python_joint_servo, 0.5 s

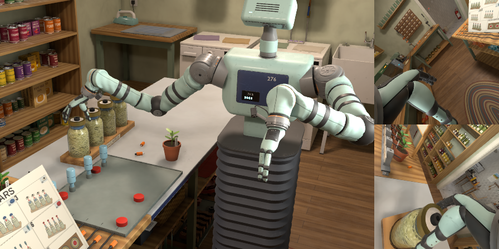R joints -10 41 68 92 62 -105 35, 166 -755 186, -2 0 -100, 51 -86 -1, 81, tips 13 -10 103, 18 88 105, 3 89 105. L joints 71 39 -41 98 85 -118 96, 554 109 322, 0 0 -100, -100 0 0, 81, tips 13 10 103, 18 -89 104, 3 -90 105. Torso joints 312. Base. Camera 1640 263 901, -87 -31 -39, -34 94 2
right.servo_j([-0.167, 0.723, 1.184, 1.604, 1.085, -1.827, 0.615])
right.gripper.move(0.081)
right.move_thumb(0.013, -0.010, 0.103)
right.move_index(0.018, 0.088, 0.105)
right.move_middle(0.003, 0.089, 0.105)
left.servo_j([1.233, 0.682, -0.721, 1.707, 1.487, -2.062, 1.672])
left.gripper.move(0.081)
left.move_thumb(0.013, 0.010, 0.103)
left.move_index(0.018, -0.089, 0.104)
left.move_middle(0.003, -0.090, 0.105)
torso.move(0.312)
base.move(0.000, 0.000, 0.000)

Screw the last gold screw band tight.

right.servo_j([-0.195, 0.963, 1.234, 1.094, 1.809, -2.007, -0.390])
right.move_thumb(0.013, -0.011, 0.103)
right.move_index(0.018, 0.089, 0.105)
right.move_middle(0.003, 0.090, 0.105)
left.servo_j([1.234, 0.683, -0.721, 1.708, 1.488, -2.063, 1.672])
